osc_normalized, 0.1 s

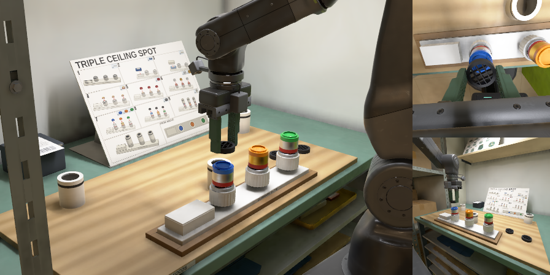R 405 87 181, 0 0 -100, 10 -100 0, 44. Base. Camera -293 792 574, 68 -64 -36, -68 -73 1

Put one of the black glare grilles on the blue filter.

[0.000, -0.003, -0.026, 0.000, 0.000, 0.000, 0.39, 0.000, 0.000, 0.000]
